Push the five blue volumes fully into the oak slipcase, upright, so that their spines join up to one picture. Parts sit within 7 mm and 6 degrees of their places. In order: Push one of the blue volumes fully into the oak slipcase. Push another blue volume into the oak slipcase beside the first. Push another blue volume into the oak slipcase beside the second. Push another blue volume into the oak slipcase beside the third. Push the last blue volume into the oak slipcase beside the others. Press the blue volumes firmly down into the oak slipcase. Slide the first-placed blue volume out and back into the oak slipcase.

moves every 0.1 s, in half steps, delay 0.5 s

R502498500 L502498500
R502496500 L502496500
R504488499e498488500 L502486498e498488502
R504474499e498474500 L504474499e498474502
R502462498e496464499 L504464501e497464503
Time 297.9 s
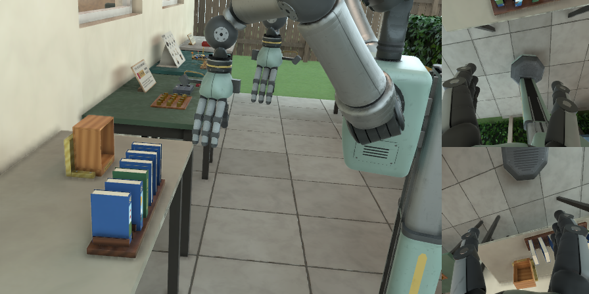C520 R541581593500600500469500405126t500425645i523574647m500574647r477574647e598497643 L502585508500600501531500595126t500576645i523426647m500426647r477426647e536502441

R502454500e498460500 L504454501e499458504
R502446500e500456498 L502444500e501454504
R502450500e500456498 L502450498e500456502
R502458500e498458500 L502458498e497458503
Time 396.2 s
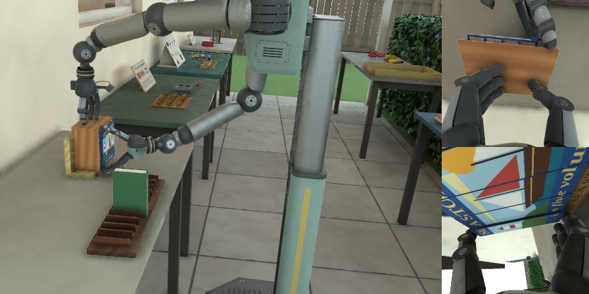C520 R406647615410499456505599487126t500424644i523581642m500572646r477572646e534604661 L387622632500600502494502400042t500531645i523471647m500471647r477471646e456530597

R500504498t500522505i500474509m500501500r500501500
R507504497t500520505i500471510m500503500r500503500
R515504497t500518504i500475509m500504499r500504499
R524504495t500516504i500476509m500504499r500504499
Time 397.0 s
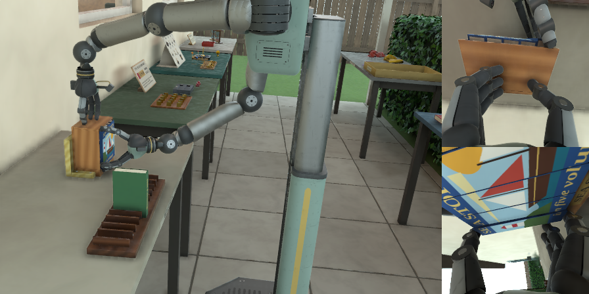C520 R407646615410498456504599487112t500427646i523583642m500557651r477557651e534604661 L387622632500600502494502400042t500531645i523471647m500471647r477471646e456530597

R521502499t500511504m500503500r500503500
R517502498m500502500r500502500 Li500500499
R511500498i500478508 Li500501500
Rt500516505i500477508m500498500r500498500
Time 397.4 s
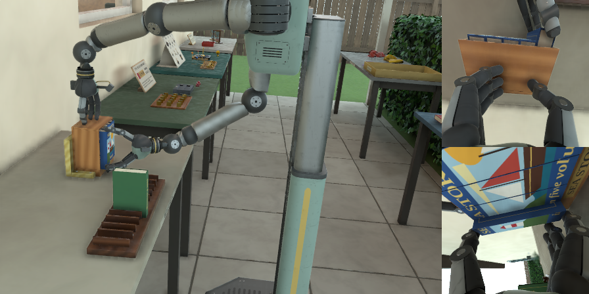C520 R411646615410499456505599487118t500426645i523582643m500561650r477561650e540604660 L387622632500600502494502400042t500531645i523470647m500471647r477471646e456530597

Rt500522506i500474508m500495501r500495501
Rt500523506
R502500500t500521506 Lt500500499
Rt500519505i500475508m500499500r500499500 Lt500500499
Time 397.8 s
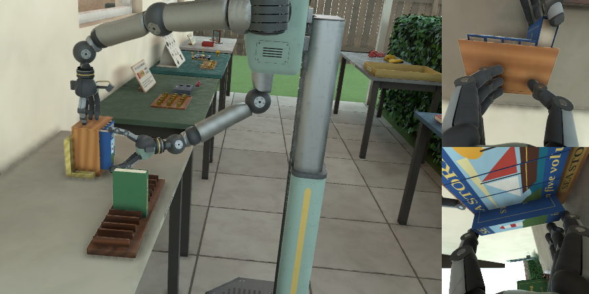C520 R414647614410500456506599487123t500424644i523581643m500565649r477565649e542604660 L387622632500600502494502400042t500531645i523470647m500471647r477471646e456530597

hold
Rt500509503i500488505 Lt500499500
Rt500500501i500500501 Lt500500501
Rt500499500i500501499m500501500r500501500 Lt500496500i500502500m500502500r500502500
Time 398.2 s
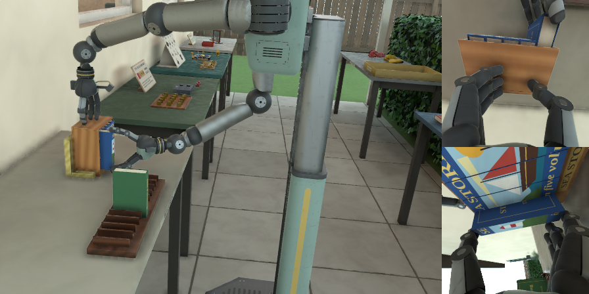C520 R415647614410500456506599487118t500425645i523581643m500561650r477561650e543604660 L387622632500600502494502400042t500531645i523471647m500471647r477471646e456530597

Rm500502500r500502500 Lt500491498i500505499m500505499r500504499
Ri500500499 Lt500489498i500506499m500506499r500505499
Rt500499500i500501499m500502500r500502500 Lt500490498i500505499
Rt500496498i500505497m500506499r500506499 Lt500495500i500501500m500501500r500501500
